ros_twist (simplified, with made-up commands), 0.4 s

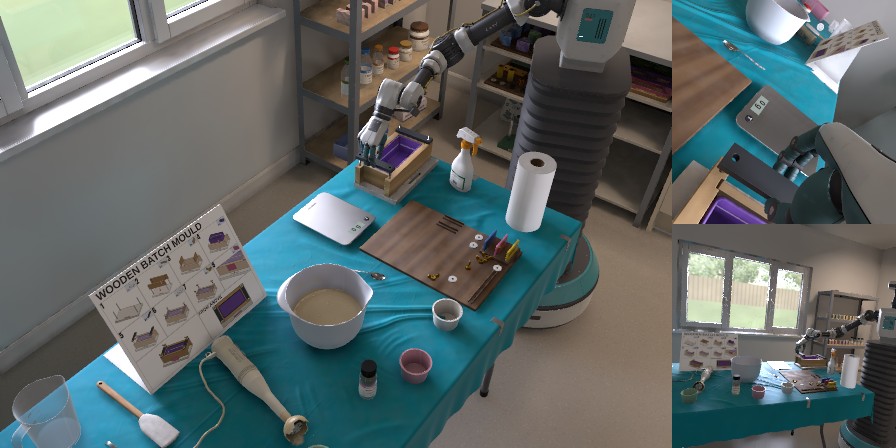R 456 -597 132, 1 1 -100, 94 -33 1, 23, tips 16 27 124, 23 65 125, 6 65 125, -10 43 56, -22 42 51. Base. Camera 2171 -239 1434, -71 -20 -67, -27 96 0

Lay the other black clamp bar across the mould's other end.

twist: {linear: {x: 0.001, y: 0.001, z: -0.003}, angular: {x: 0.02, y: 0.02, z: 0.00}}
gripper: {position: 0.009}
thumb: {thumb_x: -0.004, thumb_y: 0.002, thumb_z: 0.000}
index: {index_x: 0.000, index_y: 0.000, index_z: 0.000}
middle: {middle_x: 0.001, middle_y: 0.002, middle_z: 0.002}
ring: {ring_x: 0.000, ring_y: 0.000, ring_z: 0.000}
little: {little_x: 0.000, little_y: 0.000, little_z: 0.000}
cmd_vel: {linear: {x: 0.000, y: 0.000}, angular: {z: 0.000}}
